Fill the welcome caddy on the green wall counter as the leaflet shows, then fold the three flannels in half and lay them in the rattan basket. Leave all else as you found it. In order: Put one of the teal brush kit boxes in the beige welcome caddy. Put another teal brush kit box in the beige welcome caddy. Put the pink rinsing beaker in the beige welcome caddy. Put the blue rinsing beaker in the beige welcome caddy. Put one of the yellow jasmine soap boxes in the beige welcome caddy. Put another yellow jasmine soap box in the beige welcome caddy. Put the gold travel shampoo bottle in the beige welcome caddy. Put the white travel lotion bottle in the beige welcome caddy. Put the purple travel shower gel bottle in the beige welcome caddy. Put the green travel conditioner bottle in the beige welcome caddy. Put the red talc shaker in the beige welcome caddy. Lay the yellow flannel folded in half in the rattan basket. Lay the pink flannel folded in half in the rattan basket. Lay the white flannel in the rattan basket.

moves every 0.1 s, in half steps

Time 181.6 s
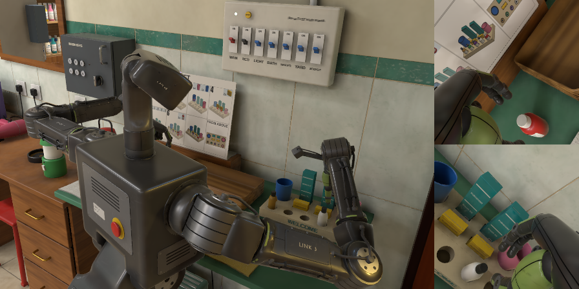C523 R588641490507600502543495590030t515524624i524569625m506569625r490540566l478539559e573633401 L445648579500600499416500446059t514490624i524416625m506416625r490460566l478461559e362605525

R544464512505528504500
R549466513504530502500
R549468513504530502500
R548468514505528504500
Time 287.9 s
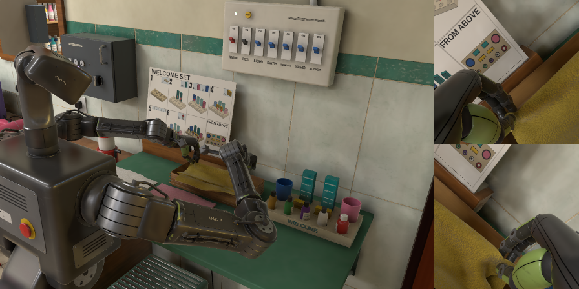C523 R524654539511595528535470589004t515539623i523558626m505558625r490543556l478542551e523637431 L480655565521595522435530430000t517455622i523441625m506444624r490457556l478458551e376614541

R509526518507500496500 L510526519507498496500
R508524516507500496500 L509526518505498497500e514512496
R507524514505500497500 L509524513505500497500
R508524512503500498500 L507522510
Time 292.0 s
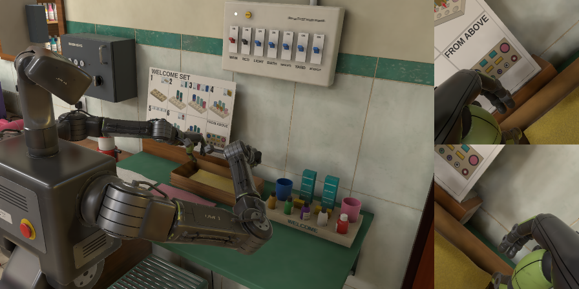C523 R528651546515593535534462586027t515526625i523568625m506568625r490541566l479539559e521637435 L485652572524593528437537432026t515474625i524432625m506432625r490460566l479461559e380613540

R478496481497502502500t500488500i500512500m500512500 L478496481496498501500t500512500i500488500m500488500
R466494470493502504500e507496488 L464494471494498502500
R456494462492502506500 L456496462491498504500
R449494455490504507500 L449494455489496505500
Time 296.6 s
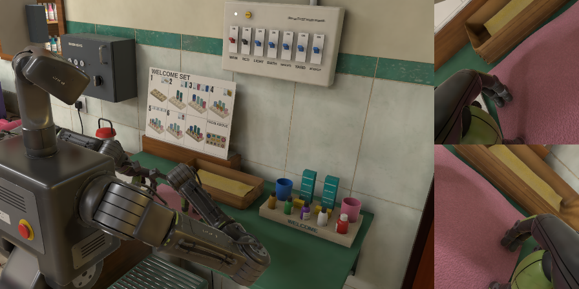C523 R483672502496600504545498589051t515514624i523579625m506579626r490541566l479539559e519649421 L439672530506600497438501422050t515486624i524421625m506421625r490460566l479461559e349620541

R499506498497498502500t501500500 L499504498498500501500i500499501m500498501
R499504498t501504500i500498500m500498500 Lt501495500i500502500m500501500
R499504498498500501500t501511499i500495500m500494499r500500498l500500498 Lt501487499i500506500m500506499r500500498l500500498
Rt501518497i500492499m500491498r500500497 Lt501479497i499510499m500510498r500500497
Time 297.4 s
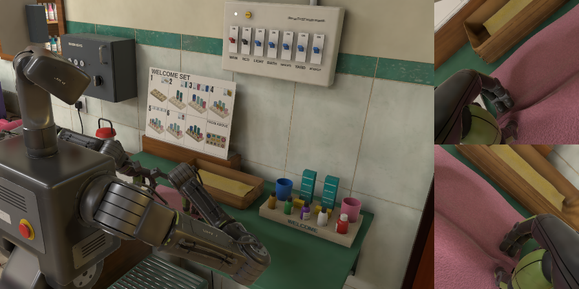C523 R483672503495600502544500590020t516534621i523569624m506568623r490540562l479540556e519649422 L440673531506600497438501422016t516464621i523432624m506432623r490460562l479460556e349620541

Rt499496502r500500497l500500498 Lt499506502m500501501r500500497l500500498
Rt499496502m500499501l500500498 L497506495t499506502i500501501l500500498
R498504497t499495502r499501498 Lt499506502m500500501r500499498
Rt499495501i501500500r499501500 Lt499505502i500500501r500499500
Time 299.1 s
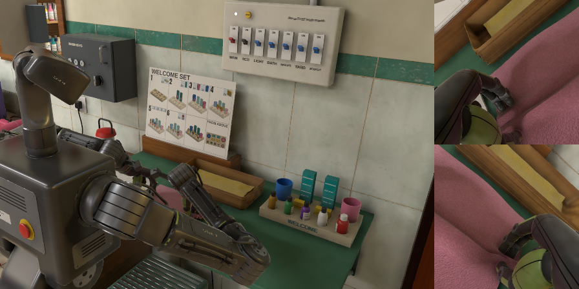C523 R483672503495600503544500590008t517542620i523566624m506564622r490540562l479539556e519649422 L440672531506600497438501422033t515477625i524428625m506429625r490459566l478461559e349620541

R497504495t500500501i500496500m500497501r500500497l500500498 Lt501487497i499508498m500505498r500500497l501500497
Rt499496502i500499500m500499501r500500497l500500498 Lt501484496i499508498m500507497
Rt499495502i500499501m500499501l500500498 Lt501490497i499505499m500506498r500500497l501500497
R497506495t499495502r500501498l500501498 Lt500498500i500502500m500501500r500500497
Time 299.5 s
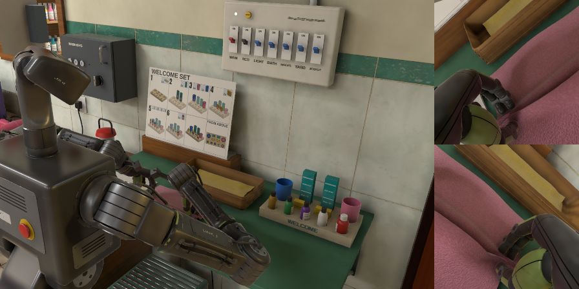C523 R483672503495600503544500590011t516539621i523565624m506563623r490540559l479539553e519649422 L440673530505600497438501422014t516464622i523435624m506434623r490460563l479461556e349620541

Rt499494502i500500501m500500501l500501499 L496504498t500504501m500499501r500500497l501499498
Rr499502500l500501501 Lt500505502i500500501r500500497l500499498
Rr499501502l500500502 L498506497t499505502m500498502r500499498
Rt499496501r500500503l500500503 Lt499505502r499499500
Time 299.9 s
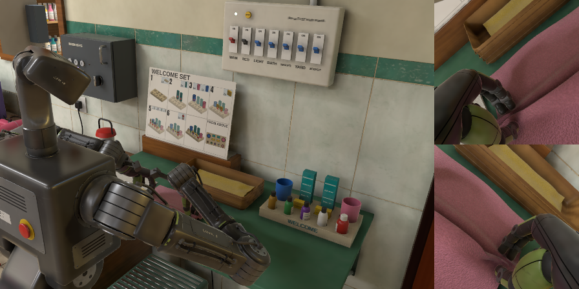C523 R483672503495600503544499590014t516536623i523565625m506563624r490542559l478540554e519649422 L440673530506600497438501422016t516466623i523435625m506434624r490459560l479460554e349620541

R498506497t500495501i501501500m500501501l500500502 Li500499500l500500501
Rt500494501m500502501r500500502l500500502 Lt499506501m500498501r500500502l500500503
Rt499492501i501502500m500504501r500501503 L496506498t499507501i500497500r500501505l500501504
Rt499492502i500503501r500501503l500500502 Lt499508501i500497501l500500503
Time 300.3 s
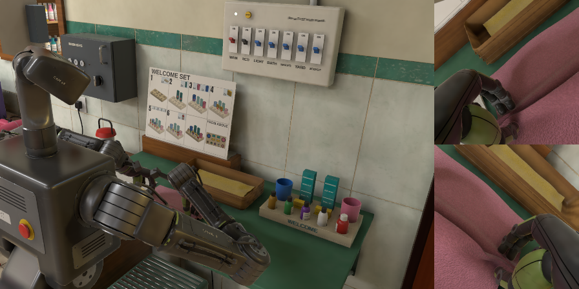C523 R483672503495600503544499590017t516533623i524565625m506564624r490542562l478540556e519649422 L440672530506600497438501422017t516467623i523435624m506435624r490459562l479460556e349620541

Rt499494502i500500501m500502502r500500502 Lt500502501i500499501m500499501r500500504l500501503
R498504497t500499501i500501501m500501501r500498503l501499503 Lt500495500i500502500m500501500r500499500l501500501
Rt500505499i500498499m500498500r500499500l501499500 Lt501489498i500505499m500504499r500500497l501500498
Rt500507498i500497499m500497499r500500497l501500498 Lt501487496i500506498m500506498r500500497
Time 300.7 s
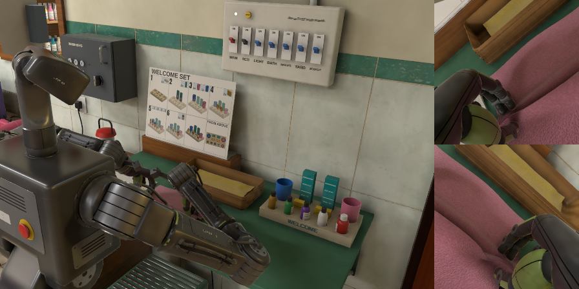C523 R483672503495600503544500590017t515533623i523565625m506564624r490541565l479539558e519649422 L440672530506600497438501422013t516463623i523435625m506436624r490460563l479461557e349620541

Rt501511497i500494499m500495499r500500497 L498504497t501484495i499509498m500508498r500500497
Rt501513496i499493498m500493498r500500497l501500498 Lt501490496i499507498r500500497l500500498
Rt502518493i499490497m499490497r500500497l500500498 L497504495t502485493i499510497m499509497l500499498
Rt502518493i498489497m499489496l500500498 Lt502484493i499510497m499509497r500500497l501499498
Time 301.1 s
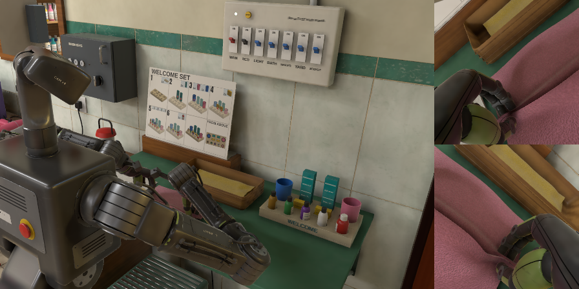C523 R483672503495600503544500590006t516540622i523562624m506561624r490541560l479540555e519649422 L440673531506600497438501422005t516458621i524439624m506439623r490460560l479460555e349620541

Rt502518492r500500497l500500498 Lt502483493i498510497m499509497r500499497l500499498
Rt502518492i499489497m500489496l500501498 L495506496i498510497l500499498
R498506494t502519492i499488496r500501497l500501498 Lt502482492i498511497m499510496r500499498l500500498
Rm499488496l500501498 Lm500511496r500499498l500499498
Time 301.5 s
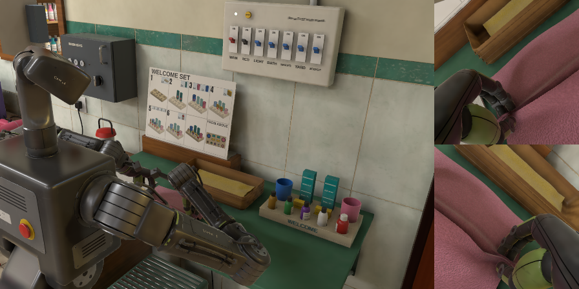C523 R483672503495600503544499590005t516541622i524561624m507560624r490541557l478541552e519649422 L440673530506600497438501422004t515458621i523439624m506439623r490459557l479459552e349620540

R497506495497500499500t502520491
Ri498488496m499488495r499501499l500501499 Li499512496r499499499
Lt503481491m499511496r499499499
R498504494i498488496r499501499
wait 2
Rr500501500 Lt502481492
Rt501513495i499491498m500491497r500499502l500499501 Lt501488495i499508497m500508497r500501502l500501501
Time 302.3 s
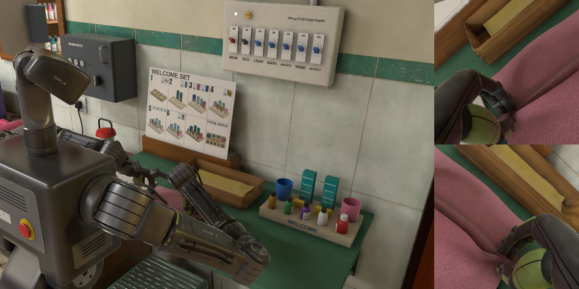C523 R483672503495600503544500590005t516541622i523561625m506560624r490543556l478542551e519649422 L440673531506600497438501422003t516458622i524439624m506439624r490457556l478458551e349620540

Rt500500499i500498500m500498500r501498507l501499503 Lt500501500i500502500m500502500r500502506l501501503
Rt499491502i500502501m500503501r500498505l501497506 Lt499511502i500498501m500498501l501503506
Rt499490502i500503500m500504501r500499507l501498507 Lt499512503i500497501m500497502l501502507
Rt499491502 Lt499512503r500500502
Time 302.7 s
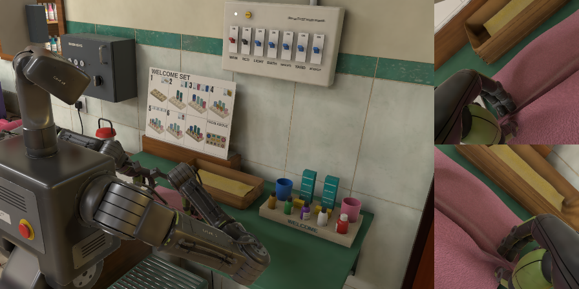C523 R483672503495600503544500590014t515534623i524562625m506562625r490540564l479539558e519649422 L440672530506600497438501422011t515464623i524438625m507438624r490459562l479461558e349620540

Rt499490501i500505500m500506501r500500502 Lt499513502i500494501m500494502r500500502
Rt500490501i500505500m500507501r500500501 Lt499514502i500494501m499493502r500500502
Rt500490502i500505501r500500501 L498506497t499514502i500494501r500500502l500500501
Rt500491502m500507502 Lt500514502m500493502r500500502
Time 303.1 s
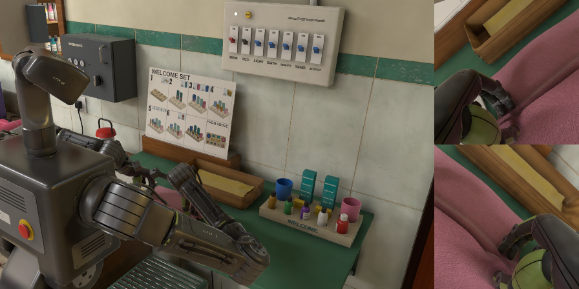C523 R483672503495600503544500590022t515529624i523566625m506565624r490540566l479539559e519649422 L440672530506600497438501422020t515470624i523434625m506436625r490459564l478461560e349620541

Rt500489501i500506501m500509502 L497504499t500515501i500493500m500490501r500500502
Rt500489501m500509502 Lt500515501m500490502
Rt500489501i500505501 Li501494500m500491501
Rm500507502 Li501497500
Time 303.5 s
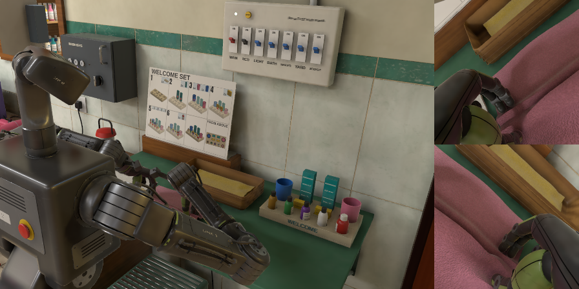C523 R483672503495600502544500590031t515524624i523569626m506569625r490540566l479539559e519649422 L440672530506600497438501422034t515478624i524428625m506430625r490460566l478461560e349620541

R499504498 Lt500497500i500501500m501500500
Ri501503500 Lt501486498i499507499m500506499r500500498l501500498
Rt500495500 Lt502476494i499512498m500511497r500500497l501500497
R501504497t500499500i501500500m500504501 Lt502471491i498513497m499514496
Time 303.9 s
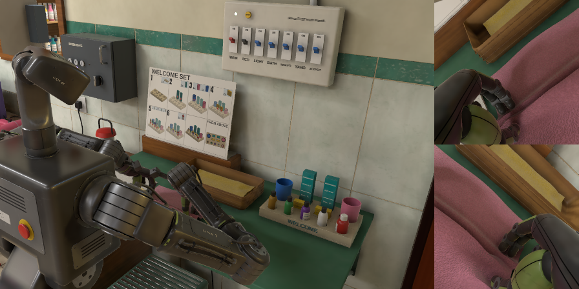C523 R483672503495600502544500590033t515522624i524570625m506569625r490540566l479539559e519649422 L440672530505600496438501422012t516463622i523436624m506436623r490460564l479461558e349620541

Rt500507499i500496500m500499500r500500499 Lt501482494i499509498m500509497r500500497l501500497
Rt501515497i499492499m500495499r500500497l500500498 Lt500497499i500504499m500503500r500500497
Rt502523494i499489497m500492497l501500497 Lt500502501i500502500m500501501l501500498
Rt501518495r500500497 L497504495t500504502i500501500m500500501r500499497l500500498
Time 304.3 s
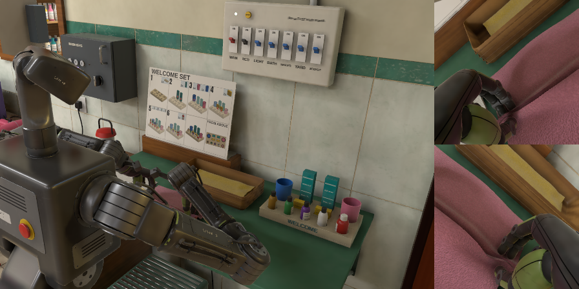C523 R483672503495600502544500590011t516538621i523563624m506564623r490540563l479539557e519649422 L440673531506600497438501422007t516460621i523437624m506439623r490460561l479461555e349620540

Rt500505499i499495499m500496499r500500497l501501497 Lt499504502i500500501l500500498
Rt499497501i500498500m500500501 Lt499505502m500499501r500499498l500499498
R498502497t499495502i500499501r500500497l500500498 Lt499505502l500499500
R498504497t499495502m500500501r500501497l500500498 L498504497m500499501r500500501l500499501
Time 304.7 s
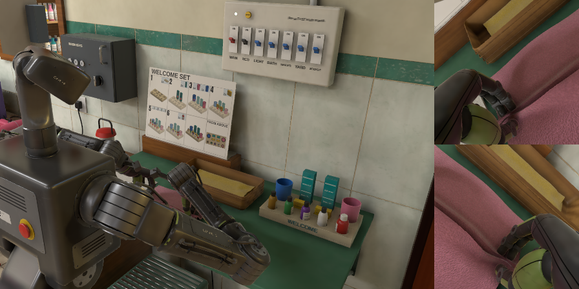C523 R483672503495600502544500590012t516536622i524562625m506563623r490540560l479540554e519649422 L440673531506600497438501421010t516463623i523437625m506438624r490459558l479460553e349620541

Rr500501498l500501499 Lt499505501r500500503l500500502
Rt499496501m500501501r500501500l500501500 Li500499500m500499501l500500502
Rm500501501r500500501l500500501 Lt499505501
Rt500495501i500502500m500502501r500500502l500500502 Lt499506502i500497501m500497502r500500502l500500502
Rt500492501i500505500m500505501r500498503l501498503 L498506497t499510502i501495501m500493502l501501503
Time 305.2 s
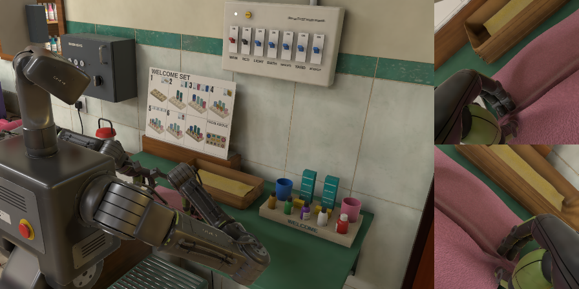C523 R483672503495600503544500590014t515534623i523562625m506563624r490541560l478540554e519649422 L440672531506600497438501421011t516464623i523437625m506439624r490459562l478460556e349620540

Rt500490501i500508500m500507501r500498504l501498503 Lt499512502i501493501m500491502r500500502
Rt500490502i500508501m500507502l501499503 Lt499513501i501492500m500491501r500500502l501501502
Rt499490502i500507501m500507502r500500502l500500502 Lt500513501i500492500m501491501r500500502l500500502
Rt499490501i501507501m500507502 Lt500514502m501491502r500500502
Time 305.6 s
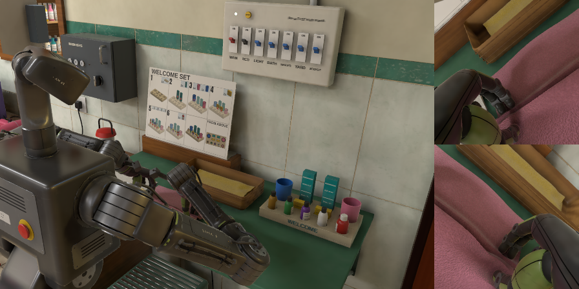C523 R482672502495600502544500590024t515528624i523568625m506566624r490539564l479539558e519649422 L440673530506600497438501422023t515470623i524431625m506433624r490459564l479461559e349620540

Rt499490501m500508502r500501501l500500501 Lt500513502i500495501m501492502r500501501
Rt499490501i501506501m500508502r500501501 Lt500514502m500492502r500501501
Rr500501501l500500501
Rt500492501m500508502r500500501 Lt500513502m500494502
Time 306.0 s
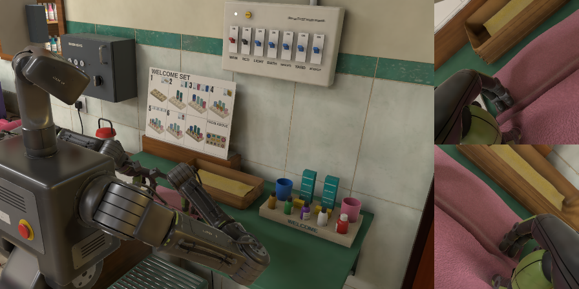C523 R482672502495600502544500590032t515523624i524571625m506569624r490540565l479539559e519649422 L440672531506600497438501422031t515475624i524428625m506429625r490460566l479461560e349620540

L498508497t499513501
Rm500507503 Li500499501
Rt500498501i500502501m500504502 Lt500505501i500499500m500497501
Rt500505499i500498499m500499500r500501499l500501499 Lt500495500i500502500m500502500r500500499l500500499
Rt501511498i500495499m500497499r500500497l501500497 Lt501489498i500505499m500505499r500500497l501500497
R500498500l501501497e501494497 L498500497t501486497i499507499m500507499e500496500
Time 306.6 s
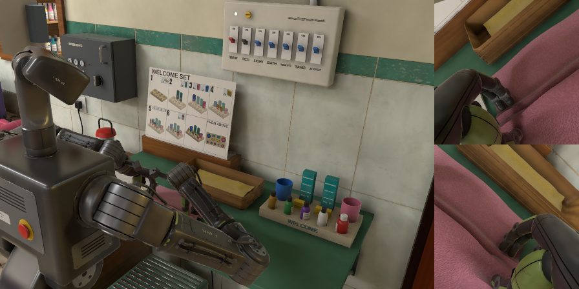C523 R482672502495600502544500590031t515524624i524570625m506570624r490540564l479539558e519649422 L440672530506600497438501422031t515475624i524429625m506428625r490460565l479461559e349620541

R500482500t501508499r500500497e501480497 L498486497t501488498m500506499r500500497l501500497e500480500
R500464500t500502500m500498500r500500497l500500498e499464498 L499466498t500495499i500503499r500500497l501500497e500466500
R499450498t499491502i500503501m500503502r500500502l500500502e500454500 L499448498t500501501i500501500r500500497e500454500
R498446497i500504501m500503501r499501504l500500502e501452502 L498446497t499512502i501496501m500496501r500500502l500500502e500452500
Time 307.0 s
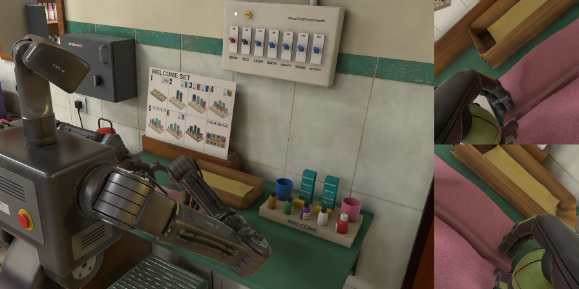C523 R483665503495600502544501590023t516530623i524567625m506568625r491540562l479539556e519642422 L440666530505600496438500422015t516465622i523435624m506434624r491460561l480461555e349613540

R499506498l500500502e498500494 L498508497t499512502i501495501m500495501e501502497
R499530498t500498500m500501500r500500502l500500502e499530498 L499530498r500500503l500501503e500530500
Li500498500r500500502l500500502
Lr500500502
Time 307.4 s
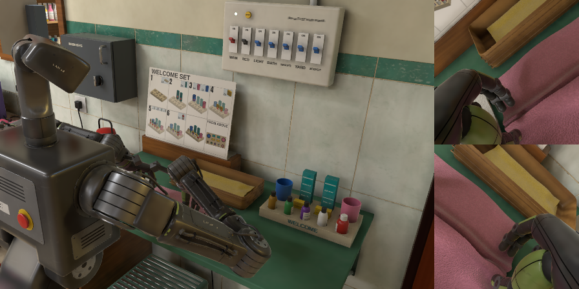C523 R483667502495600502544501590032t515523624i524570625m506570625r490540566l479539559e519643422 L439667530505600496438500422032t515476624i524430625m506430625r491460564l479461558e349614540

hold
Ll500500501
R499490498e500490500 L499488498e500490500
R499472498e500474500 L499472498e500474500
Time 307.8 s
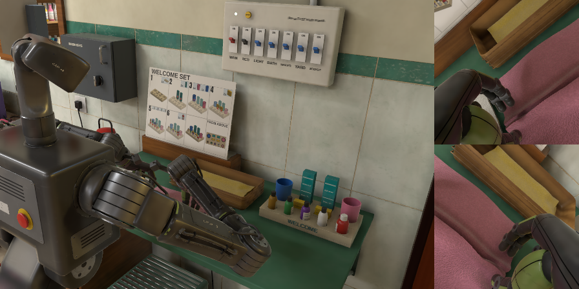C523 R483666502495600502544501590033t515523624i524570625m506570625r490540566l479539559e519642422 L439666530505600496438500422032t515477624i524429625m506429625r491460566l479461559e349613540

R499458498e500460500 L500458500e500462500
R499456498e500456500 L499456498e502458499
R499464498e500464500 L499466498e502464499
R499480498e500480500 L499482498
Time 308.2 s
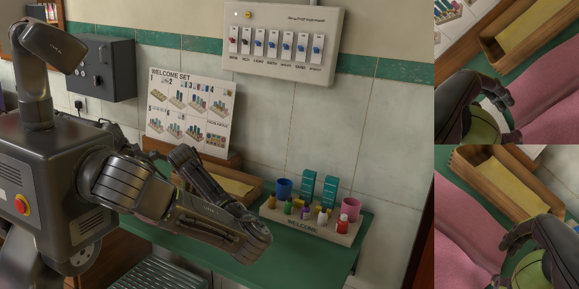C523 R483657503495600502544500590033t515523624i524570625m506570625r490540566l479539559e519633422 L439658530505600496438500422032t515477624i524429625m506429625r491460566l479461560e349605540

hold
hold
hold
hold
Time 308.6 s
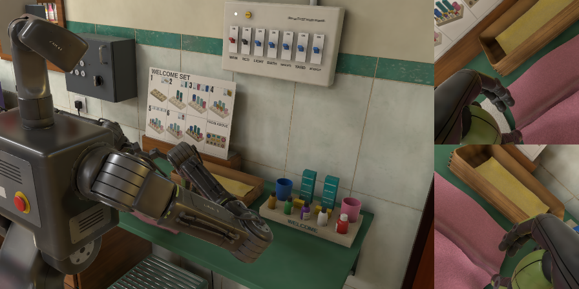C523 R483656503495600502544500590033t515523624i524570625m506570625r490540566l479539559e519633422 L439657530505600496438500422032t515477624i524429625m506429625r491460566l479461560e349604540

R494502492t500503500i500497500m500498500 L494500492t500498500i500502500m500502500
R487506484t500505500i500495500m500495500 L489504483t500495500i500505500m500504500
R482512476t500505500i500495500m500495500 L482512476m500504500
R477516469t500505500i500495500m500495500 L476516468t500496500i500505500m500504500
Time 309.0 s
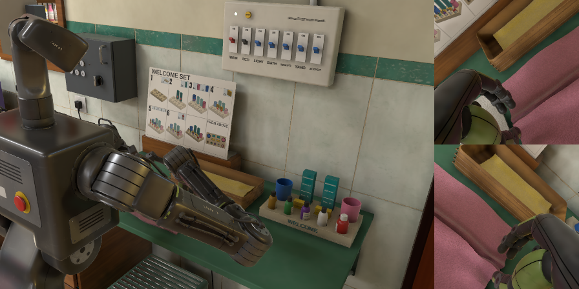C523 R480659499495600502544500590023t515528624i524565626m506566625r490540566l479539559e519634420 L437659527505600496438500422024t515472624i524434625m506433625r491460566l479461560e348605540

R471520464502500499500t500502499i500498499m500499499 L472520461t500496500i500504500m500504500
R470522462t501511497i499494498m500495498r500500498l500500499 L471522459t501494498i500503499m500503499
R472526466t500503499i500498499m500498499r499500500l500499500 L473524463t500498500i500502500m500502500
R477528472t501511497i499494499m500494498r500500498l500500498 L480526470t501492498i499504499m500504499r499499499l500500499
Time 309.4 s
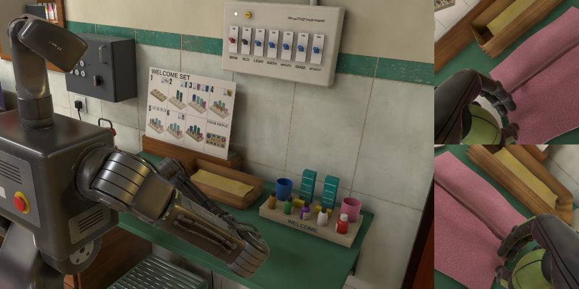C523 R474664491496600503544499590012t516535623i523561624m506562624r490540565l479539559e517638416 L431664519505600496438501422015t515468624i524438625m506437625r491460566l479461560e345610539

R484528479500500500500t502517494i499491498m499491497r500500497l501500497 L486528478499500503500t501485495i499508498m499508497r500500497l500500497
R491526487t502518493i499491497m499491497 L491526487t500499500i500501500m500501500r500500501l500499500e501512497
R494520492t499489504i501506502m500505503r500500502l500500502 L494520492t499508503i501496502m500497502l500500501e501508497
R498514494m501508504r500500502 L497514495i501495502e499506498
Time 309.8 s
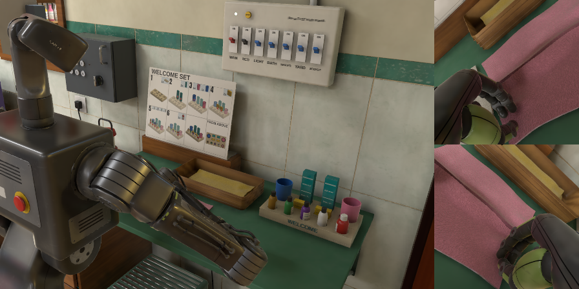C523 R472670489496600503544499590003t516541622i523559624m506558624r490540564l479539558e515640412 L429670516504600496438500422012t515466624i524439625m506439625r490460566l478461559e345613538

R499506496r500500502l500500502 Le500502500
R498500497r500500501l500500501
L499498498
hold
R499500498
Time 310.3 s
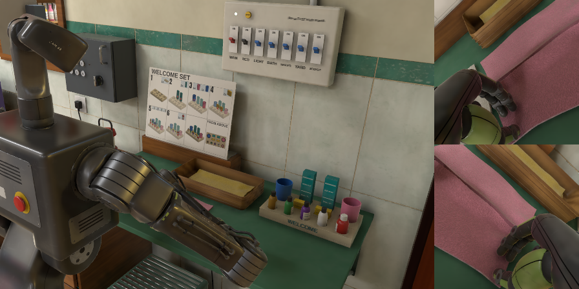C523 R472670489496600503544499590016t515532624i524562625m506562625r490540566l478539559e515641411 L429671516504600496438500422016t515469625i524438626m506438625r490460566l478461559e345613537

R497504499 L499502498
R496506501 L499506498
R496506501 L501508497
R498506501 L501508497
